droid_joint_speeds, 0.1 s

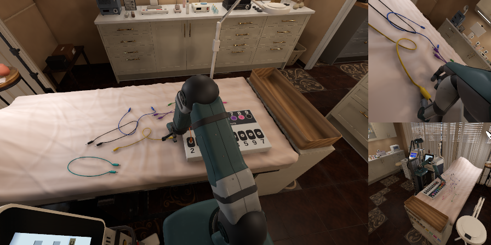R joints -9 49 111 -16 0, 603 105 1, 0 0 -100, 99 16 0, 35, tips 15 12 111, 15 81 112, 6 44 74. Torso joints 620. Base. Head -12 49. Camera 16 156 798, 64 -14 -75, -21 -98 0

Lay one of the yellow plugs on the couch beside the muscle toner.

[0.00, -0.06, 0.02, 0.03, 0.00, 0.63, 0.000, 0.000, 0.000, 0.000, 0.000, 0.000, 0.000, 0.000, 0.000, 0.000, 0.000, 0.000, 0.00, 0.00, 0.00]
